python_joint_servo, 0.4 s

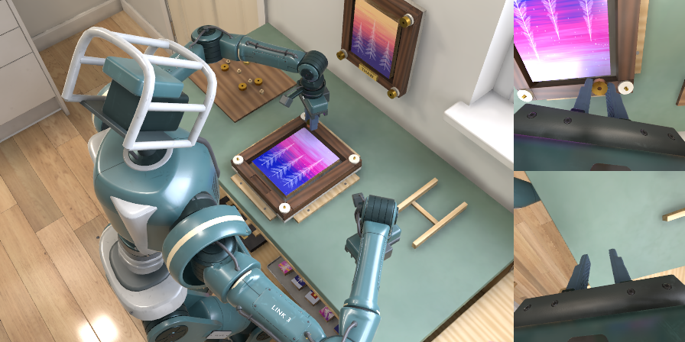R joints 85 77 -79 122 -88 95 -46, 365 -328 122, 0 1 -100, 100 2 0, 33. L joints 82 30 -82 88 84 -94 47, 500 121 78, -2 -1 -100, 19 98 -1, 24. Torso joints 349. Base. Camera -62 -739 1261, 24 54 -81, 87 -49 -7
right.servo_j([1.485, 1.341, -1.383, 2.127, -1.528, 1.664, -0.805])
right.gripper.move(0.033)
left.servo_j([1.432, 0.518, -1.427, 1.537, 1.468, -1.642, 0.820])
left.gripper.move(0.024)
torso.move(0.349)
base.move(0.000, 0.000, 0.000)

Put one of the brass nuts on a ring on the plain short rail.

right.servo_j([1.484, 1.342, -1.383, 2.127, -1.528, 1.662, -0.805])
left.servo_j([1.459, 0.158, -1.445, 1.170, 1.452, -1.625, 0.734])
left.gripper.move(0.015)
